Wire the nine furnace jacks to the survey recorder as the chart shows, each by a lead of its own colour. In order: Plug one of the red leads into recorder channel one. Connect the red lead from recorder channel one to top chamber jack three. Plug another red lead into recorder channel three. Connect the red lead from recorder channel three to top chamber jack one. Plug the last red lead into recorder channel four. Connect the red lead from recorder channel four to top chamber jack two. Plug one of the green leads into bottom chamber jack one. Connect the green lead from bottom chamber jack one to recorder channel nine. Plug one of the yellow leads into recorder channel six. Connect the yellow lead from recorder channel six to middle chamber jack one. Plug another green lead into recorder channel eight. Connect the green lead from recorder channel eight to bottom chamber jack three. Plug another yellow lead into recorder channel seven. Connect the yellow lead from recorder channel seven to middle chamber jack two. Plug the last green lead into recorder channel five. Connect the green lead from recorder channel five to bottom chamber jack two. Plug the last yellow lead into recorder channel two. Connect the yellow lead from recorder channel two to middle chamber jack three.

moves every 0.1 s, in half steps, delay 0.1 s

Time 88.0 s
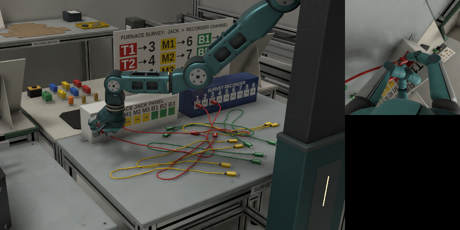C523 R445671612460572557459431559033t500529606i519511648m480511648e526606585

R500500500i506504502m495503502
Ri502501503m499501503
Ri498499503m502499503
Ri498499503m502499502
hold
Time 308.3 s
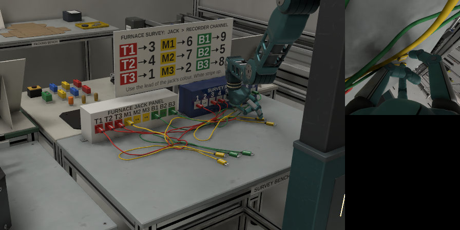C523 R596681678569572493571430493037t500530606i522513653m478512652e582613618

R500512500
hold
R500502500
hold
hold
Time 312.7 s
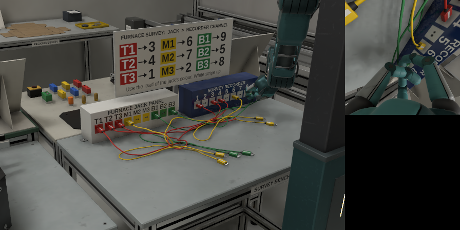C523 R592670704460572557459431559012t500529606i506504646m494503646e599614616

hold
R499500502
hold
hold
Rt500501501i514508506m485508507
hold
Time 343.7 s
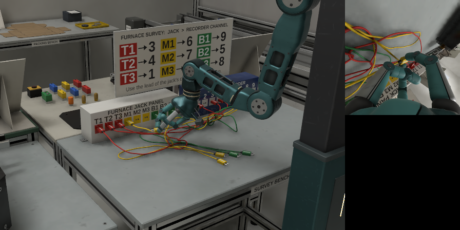C523 R495666607432572487429431486025t500529607i514508649m485509650e575626579

R448500499500516500500
R462500507500532500500
R487500518500558500500
R505502528500582500500
R515504537500600500500
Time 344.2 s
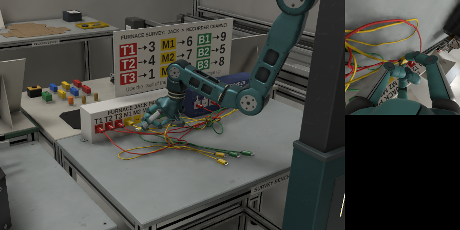C523 R485666609431572502428431502025t500530606i514508649m485509650e570625580

R513506543502608501500
R505512546499596502500
R494516550499576502500
R484518549500548500500
R478516544500524500500
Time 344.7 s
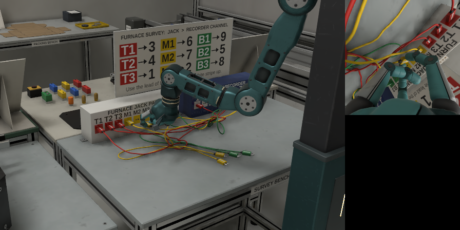C523 R487669622457572554455430556025t500529607i514508649m485509650e564623579

R481512534500508500500
R487506521
R494502510
hold
hold
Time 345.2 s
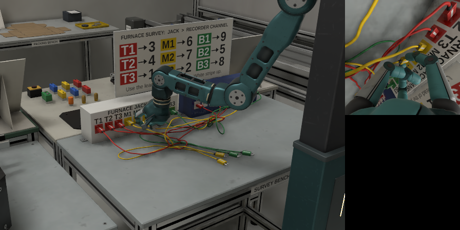C523 R483671629460572557459431559025t500530606i514508649m485509650e560621582

hold
hold
R497500503500502500500
R492498506
R488496511500504500500
R485496514500504500500
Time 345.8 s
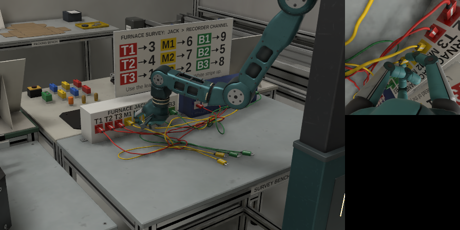C523 R482671630461572558459431559025t500530606i514508649m485509650e558621583

R486498517500504500500
R486500517
R488502516
R491502513
R491502513
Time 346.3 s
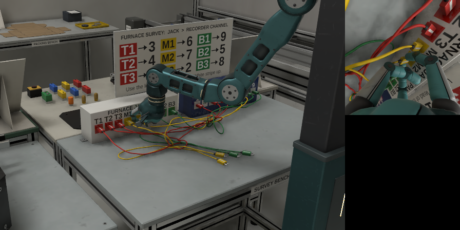C523 R479671633462572558460431560025t500529606i514508649m485509650e555618585

R491502513
hold
hold
Ri503502499m498501498
Ri507504498m493504498
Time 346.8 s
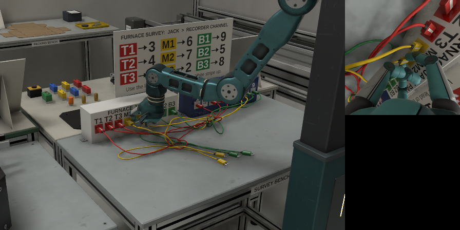C523 R479671634462572558460431560026t500529607i514508649m484509650e554618585

Ri507504498m493504498
Ri508504499m492505499
R500500500i506504502m495503502
Ri502501504m499500504
Ri497498503m503498503
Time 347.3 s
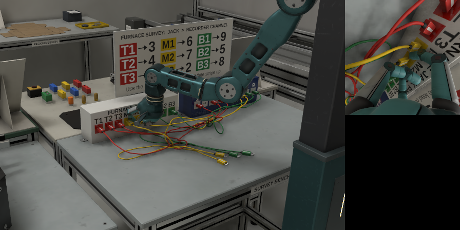C523 R478671635462572558460431560040t500530606i523513649m475514650e554618586

Ri493496502m503498502
Ri496498502
Ri501501502
Ri503502501
Ri504502501
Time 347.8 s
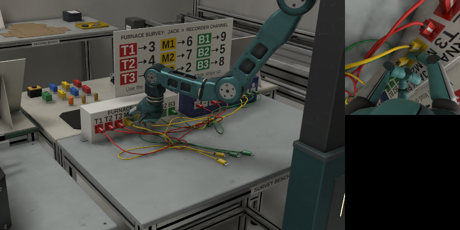C523 R478671635462572558460431560035t500529607i519511652m478513652e554618586

R501500498i506504501
R504500493i507504501
R508500488500498500500i507504501
R517500480500496500500
R522500474500494500500i503502501
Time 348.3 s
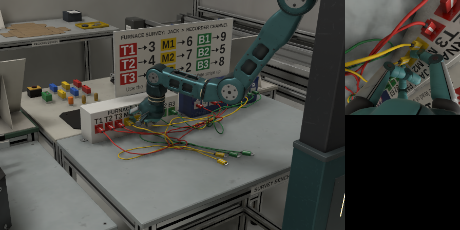C523 R480671633461572558460430560040t500530606i526515653m478513652e556619585

R522502474i499499500
R516500482i494497500
Ri494496499
Ri497498500
hold
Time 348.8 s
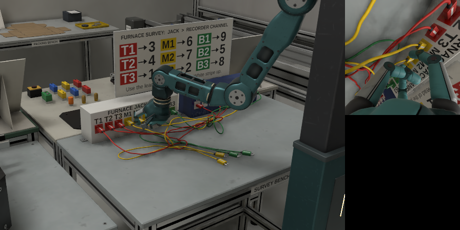C523 R483671629460572557459430559036t500530606i521512653m478513652e560621582

R500500500
Ri491495500m508496501
R501500498500498500500
R500500500m508495500
hold
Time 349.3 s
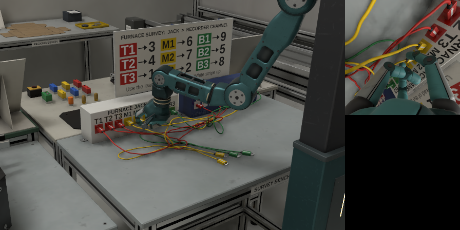C523 R483671629460572557458431559025t500529607i514508653m485509653e560621582

hold
hold
hold
hold
hold
hold
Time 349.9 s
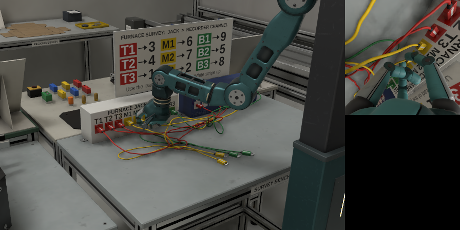C523 R483671629460572557458431559022t500529607i513507653m487507652e560621582

Rt500500499
hold
Rt500500501
Rt500500501
R497500503
R495500506
R491498511
R487498515t500500498
R479496519i499499499
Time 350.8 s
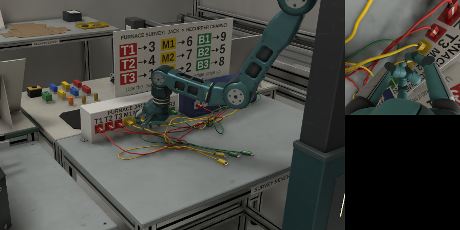C523 R483671630460572556458431559021t500529607i513507653m489507652e559621583

R473496522m498501502
R472496523i498499499m496502504
R476498522t500500501m495503504
Rt500500502i496498499m492504505
Ri495497499m490506505
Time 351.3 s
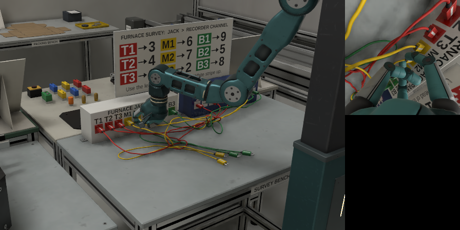C523 R481671631461573556457432559020t500529606i513508653m492505651e556619584

hold
hold
R483498517
R487498512
R494492500
R504484490503502503500t500500498i500500499m496502502
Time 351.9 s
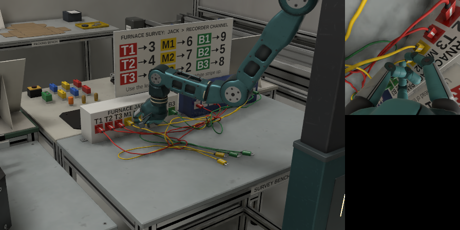C523 R481671630461572556458431559020t500530607i512507653m490506652e557620584

R518472479502508501500t500500499m495503503
R536464468500516503500m496502502
R551464465502532504500t500500501m499500500
R562470471503550505500m502499499
R565478480502562507500
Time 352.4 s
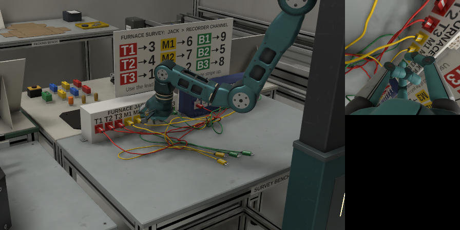C523 R491663624472570565474429565024t500530606i512507652m486508654e564623578

R567484484500570506500m502499499
R567488487500572506500
R569488488500574506500
R570490489499574504500
R570492492497574503500
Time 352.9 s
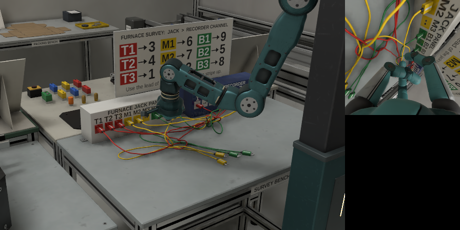C523 R508659621508570571517429568022t500530606i512507652m487507653e568625576

R571496495497574503500
R571500495497574503500
R572504496497574503500
R572508496496572502500
R575510496496572502500t500500499
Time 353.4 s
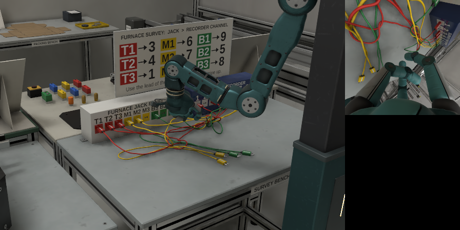C523 R529660618550573548560432542022t500530606i512507652m487507653e570625577

R574512498494574500500t500499498
R575516499496574499500
R577520500494572498500
R579524500494570498500t500500501
R574526500495568496500
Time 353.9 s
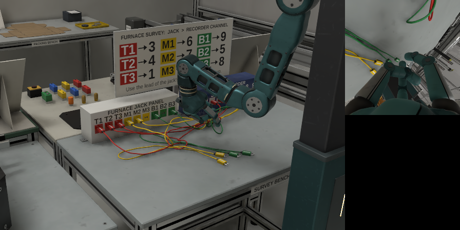C523 R549664617568574504574432501022t500529605i512507652m487507653e577627580

R564532500495556496500t500501502
R547534501497542497500
R527532500498524499500
R511526499
R503514500t500499498
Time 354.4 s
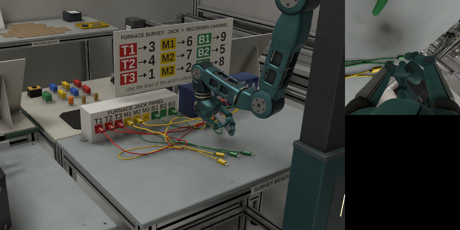C523 R559671616566572480569431479022t500530607i512507652m487507653e581627580

R500504500500500500500
hold
hold
B499500500
Rt500501501 B490500500
Rt500501502 B476500500
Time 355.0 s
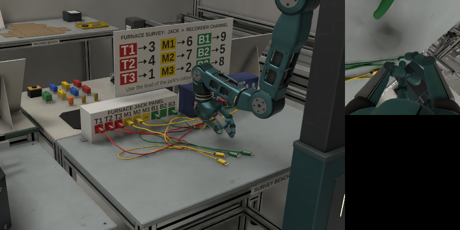C523 R560672616566572480569431479022t500529605i512507652m487507653e582627578

B462500500
B458500500
B463500500
R501500498t500499498 B479500500
hold
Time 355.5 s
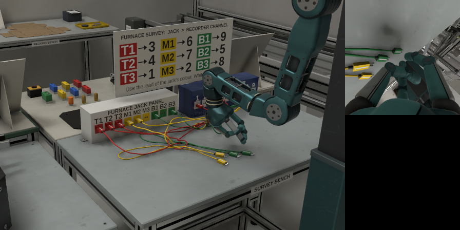C523 R571672600566572480569431478022t500530607i512507652m487507653e592627564

hold
hold
hold
Rt500501501
hold
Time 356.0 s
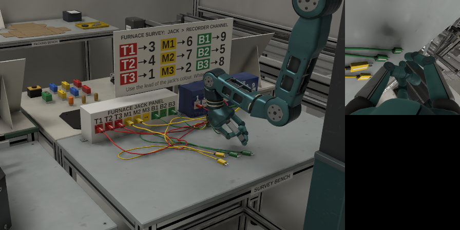C523 R569673602567572480569430479022t500529605i512507652m487507653e591627564

Rt500501502
Rt500500501
hold
Rt500499498
Ri509505500m492505499
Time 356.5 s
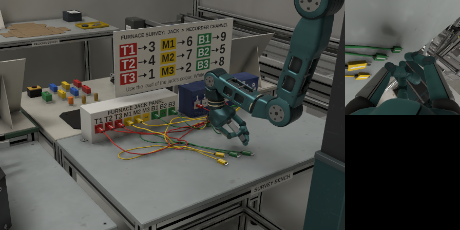C523 R570673601567572480569430479022t500529606i512507652m487507653e592627564

hold
Ri508505500m492505500
hold
Rt500501501
hold
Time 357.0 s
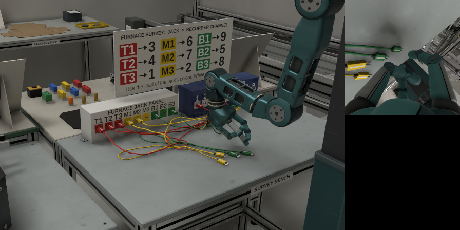C523 R570672601566572480569431479036t500529605i522512652m479512652e592627564

Rt500501501
Rt500500501
hold
hold
hold
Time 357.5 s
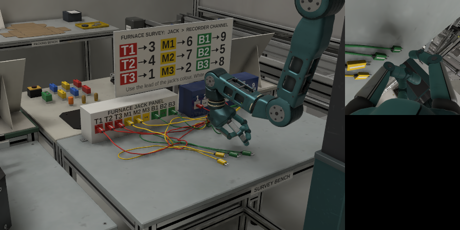C523 R570672601566572480569431479037t500530607i522513652m478513652e592627564

hold
hold
R500508500
R503518500
R503530500
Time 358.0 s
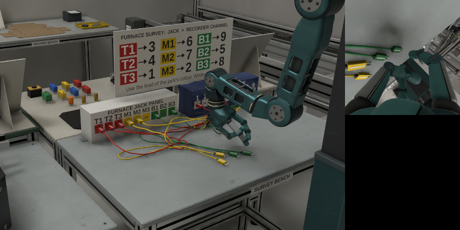C523 R570673601566572480569431479037t500530607i522513652m478513652e592627564

R503538500500502500500
R501538498
R501532498
R501520498
R500512500
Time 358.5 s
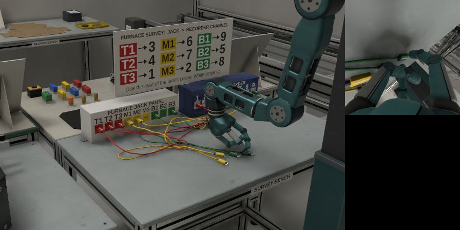C523 R570682601567572479568430478037t500529607i522513652m478513652e592627564

R500506500
hold
hold
hold
Ri492495501m508495501
Ri485491494m515491494
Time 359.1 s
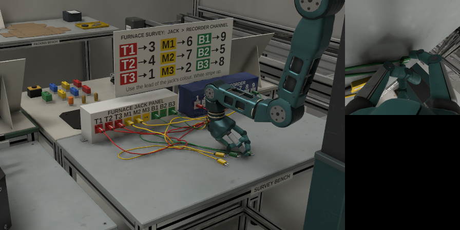C523 R570683601566572479569431478035t500529607i521512653m480512653e592628564

Ri484491492m516491492
Ri484491491m516491491
Ri485491491m515491491
Ri485491491
hold
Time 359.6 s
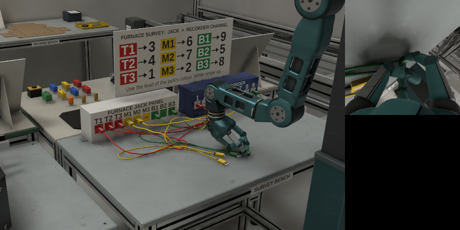C523 R570683601566572479569431478025t500529607i514508650m485509651e592628564

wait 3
R500496500
R500492500
R500480500
R500468500
R500454500
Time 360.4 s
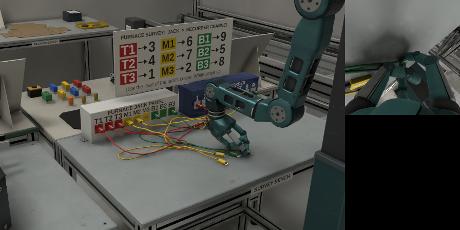C523 R570681601566572479569431478025t500530607i514508650m485509651e592628564

R500446500
R500452500
R500466500
R500482500
hold
